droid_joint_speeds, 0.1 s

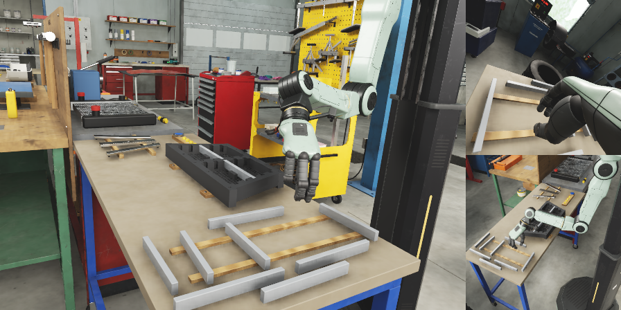R joints -39 6 98 27 -75 -45, 409 398 94, 1 5 -100, 12 99 5, 24, tips 19 34 149, 30 77 150, 8 78 149, -13 48 80. Torso joints 815. Base. Camera 667 1161 398, -12 -95 -28, -99 11 5

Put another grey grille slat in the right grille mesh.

[-0.26, 0.35, -0.55, 0.23, -0.06, -0.47, 0.79, 0.000, 0.000, 0.000, 0.000, 0.000, 0.000, 0.000, 0.000, 0.000, 0.000, 0.000, 0.000, 0.000, 0.000, 0.000, 0.00]
